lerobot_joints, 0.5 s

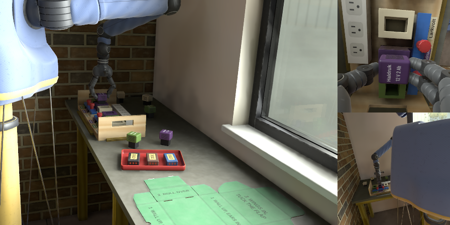R joints 100 37 -119 123 -65 -5 41, 598 -158 978, -1 2 -100, -67 74 2, 48, tips 0 -35 176, 15 35 178, -15 35 177. Torso joints 844. Base. Camera -1278 -1197 1518, 91 31 -28, 33 -94 6
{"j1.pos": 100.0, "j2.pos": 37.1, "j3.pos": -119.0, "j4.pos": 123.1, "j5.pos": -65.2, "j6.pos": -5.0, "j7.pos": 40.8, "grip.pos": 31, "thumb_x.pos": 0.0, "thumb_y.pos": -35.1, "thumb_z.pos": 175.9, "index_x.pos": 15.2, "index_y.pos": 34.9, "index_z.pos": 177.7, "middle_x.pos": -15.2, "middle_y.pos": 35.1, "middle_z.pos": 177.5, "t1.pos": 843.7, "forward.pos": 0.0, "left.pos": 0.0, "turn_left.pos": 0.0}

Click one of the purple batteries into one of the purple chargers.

{"j1.pos": 98.6, "j2.pos": 36.6, "j3.pos": -120.1, "j4.pos": 122.2, "j5.pos": -63.9, "j6.pos": -6.5, "j7.pos": 40.1, "grip.pos": 21, "thumb_x.pos": 0.0, "thumb_y.pos": -7.2, "thumb_z.pos": 166.7, "index_x.pos": 15.2, "index_y.pos": 11.0, "index_z.pos": 170.8, "middle_x.pos": -15.2, "middle_y.pos": 12.3, "middle_z.pos": 171.5, "t1.pos": 842.9, "forward.pos": 0.1, "left.pos": 0.1, "turn_left.pos": 0.0}
